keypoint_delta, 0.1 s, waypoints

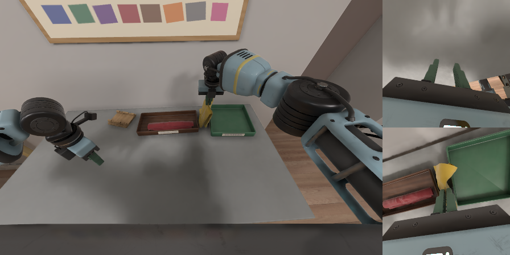R 86 398 517, -1 98 20, 100 0 2, 4. L -342 415 216, 0 100 0, 89 0 -46, 36. Base. Head 0 49. Camera 547, 0 75 66, 100 0 0

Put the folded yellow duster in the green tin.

R555532502500501497491501496 L500500500501499500501500500 B500501500 E502496
